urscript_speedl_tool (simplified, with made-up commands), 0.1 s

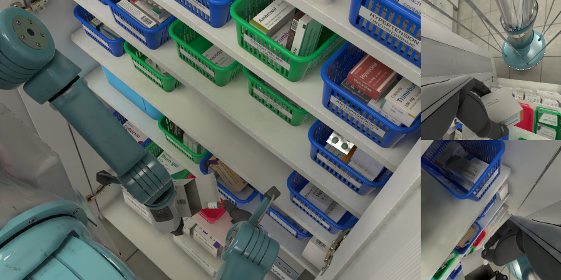R 77 928 403, -43 47 78, 56 81 -18, 0, tips 15 36 124, 17 54 126, 7 44 68. L -44 985 443, 11 73 68, -26 -64 73, 63, tips 15 -6 124, 21 -84 125, 4 -85 125. Camera 1956, 4 86 51, 100 -4 0

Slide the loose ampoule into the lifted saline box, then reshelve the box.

right: speedl(in_tool([-0.019, -0.001, 0.017, 0.00, 0.00, 0.00]), a=5)
right: rq_move(255)
right: set_thumb([0.000, 0.000, 0.000])
right: set_index([0.000, 0.000, 0.000])
right: set_middle([0.000, 0.000, 0.000])
left: speedl(in_tool([0.000, 0.000, 0.000, 0.00, 0.00, 0.00]), a=5)
left: rq_move(126)
left: set_thumb([0.000, 0.000, 0.000])
left: set_index([0.000, 0.000, 0.000])
left: set_middle([0.000, 0.000, 0.000])
